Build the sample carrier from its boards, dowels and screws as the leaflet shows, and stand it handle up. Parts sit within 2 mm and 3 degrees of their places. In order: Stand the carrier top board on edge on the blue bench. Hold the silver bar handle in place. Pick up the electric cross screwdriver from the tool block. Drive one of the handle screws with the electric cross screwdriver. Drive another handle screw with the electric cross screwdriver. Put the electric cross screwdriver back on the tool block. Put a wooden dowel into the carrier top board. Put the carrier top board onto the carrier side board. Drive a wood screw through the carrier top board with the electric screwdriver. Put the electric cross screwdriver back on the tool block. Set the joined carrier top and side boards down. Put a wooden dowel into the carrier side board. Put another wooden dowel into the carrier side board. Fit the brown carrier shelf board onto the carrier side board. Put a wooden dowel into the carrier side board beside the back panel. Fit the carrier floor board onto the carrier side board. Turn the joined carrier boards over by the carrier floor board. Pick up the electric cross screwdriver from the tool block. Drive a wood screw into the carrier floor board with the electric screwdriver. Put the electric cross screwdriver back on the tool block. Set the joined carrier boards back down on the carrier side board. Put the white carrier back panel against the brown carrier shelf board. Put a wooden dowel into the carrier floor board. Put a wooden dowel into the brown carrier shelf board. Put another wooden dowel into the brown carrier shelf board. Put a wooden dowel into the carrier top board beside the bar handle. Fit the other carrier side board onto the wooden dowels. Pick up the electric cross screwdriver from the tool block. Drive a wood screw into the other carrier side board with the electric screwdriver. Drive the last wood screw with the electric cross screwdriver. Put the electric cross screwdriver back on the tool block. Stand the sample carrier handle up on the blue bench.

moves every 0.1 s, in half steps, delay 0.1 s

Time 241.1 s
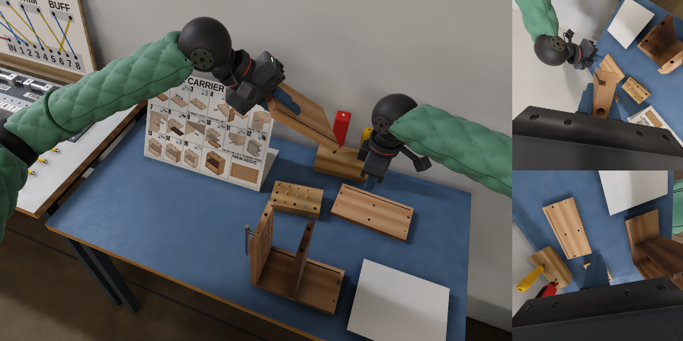C550 R568679389500600500452500412000e635599283 L519626393573569498431572493016e367645389

hold
hold
hold
R515512507500488500500 L515480466484482510500
R528524513500478500500 L535466433466466521500
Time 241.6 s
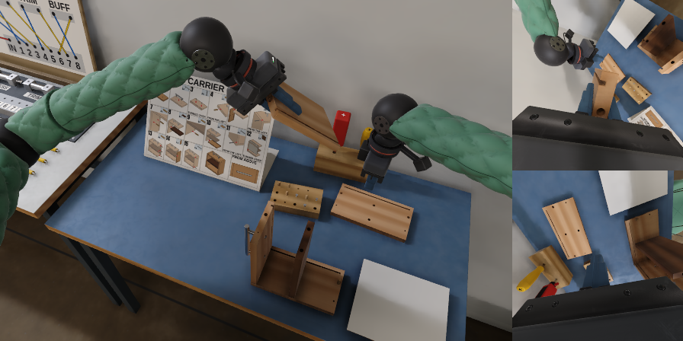C550 R568679389500600500453500412000e635600283 L520626393572569498431572492016e370644390

R525520508502482501500 L548460415461460528500
R512506502 L549462413461458528500
L549466416463454526500
L547474425465452523500
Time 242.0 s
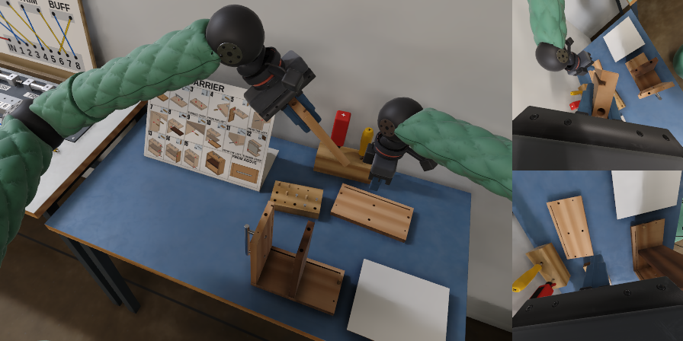C550 R572683391500600500462500407000e635602283 L529619376558581497428549452016e391632397

L549486434468450520500
L553496443471448520500
L557510451476446519500
L560520459480444517500
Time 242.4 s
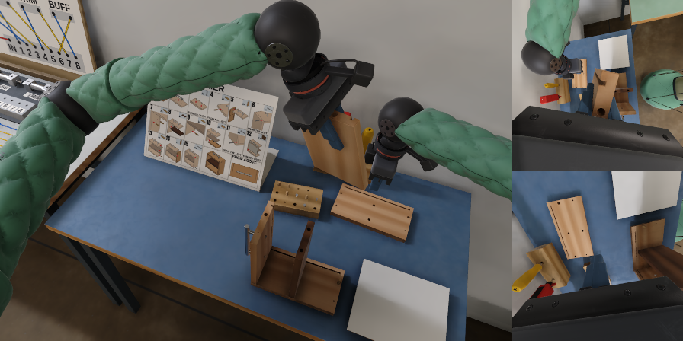C550 R572682391500600500462500407000e635602283 L541618363546589496446524420016e411625398

L559534466483440517500
L553542474484440516500
L544550479487438513500
L537558481489436509500
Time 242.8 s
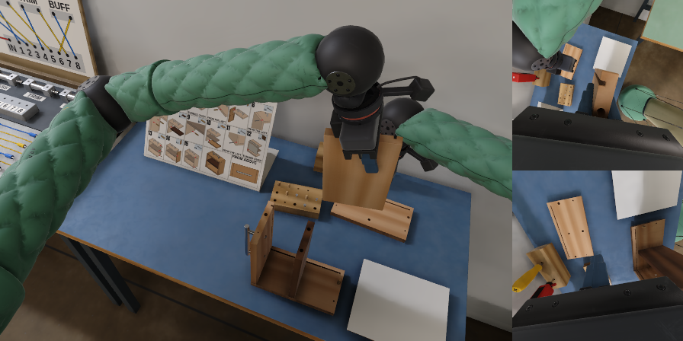C550 R572682391500600500462500407000e635602283 L552625358536593501477510403016e425624397

L524570484492436509500
L514578486492436506500
L502586491495436503500
L494590495496436502500e509552489
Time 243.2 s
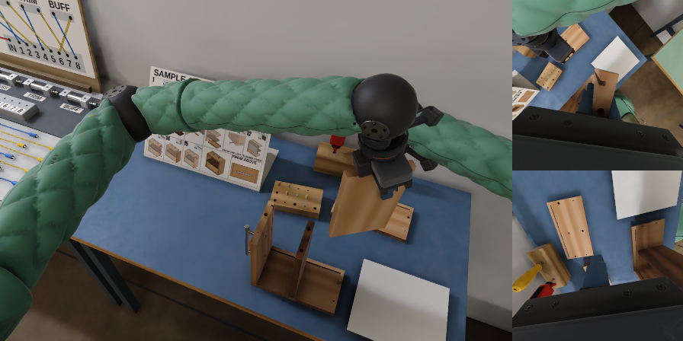C550 R572682391500600500462500407000e635602284 L559643354526596510528503404016e435632394

L488592495497436500500e505556488
L485598496497436500500e502556488
L484600494498436499500e497528495
L484596497498436499500e499524494
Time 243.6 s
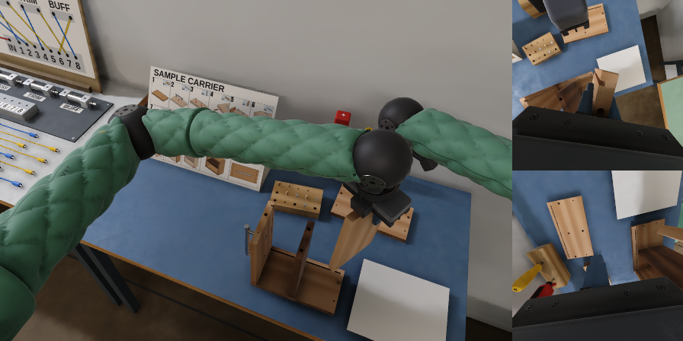C550 R572682391500600500462500407000e635602283 L557664354519596519568501427016e435641392

L484592497497442500500e503546487
L485596496497448500500e503566481
L490580497498466499500e501556483
L493564496500484500500e497544487
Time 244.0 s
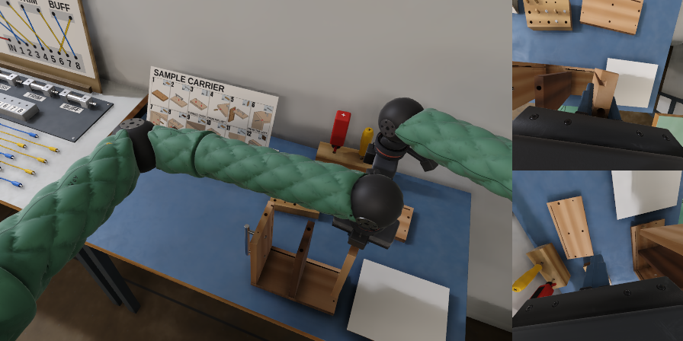C550 R572682391500600500462500407000e635602283 L555684354511596524591500460016e435650390

L494538498500494500500e499528492
Le501510496
hold
hold
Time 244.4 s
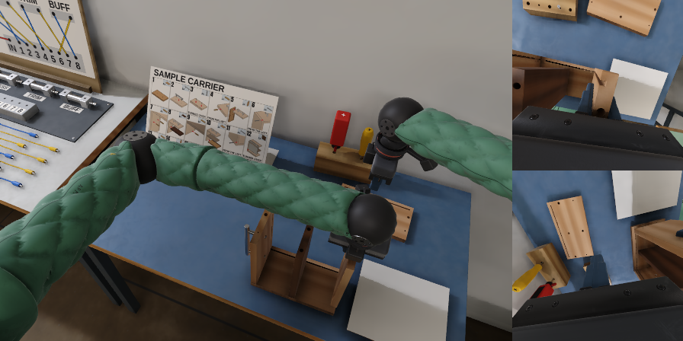C550 R572682391500600500462500407000e635602283 L554691354510596525593500464016e434654389

hold
L498496499497500500500
hold
R494496501
